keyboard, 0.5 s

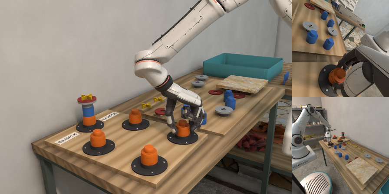R 119 474 971, 0 100 0, 95 0 31, 44, tips 19 33 176, 34 100 178, 8 97 177, -14 61 79, -31 59 72. Base. Camera 1355, -1 34 94, 100 4 0

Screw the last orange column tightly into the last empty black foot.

> d1 r38 w4 z7 thumb -7 -16 2 index 2 12 2 middle 0 7 1 ring 1 0 0 little -2 1 -1
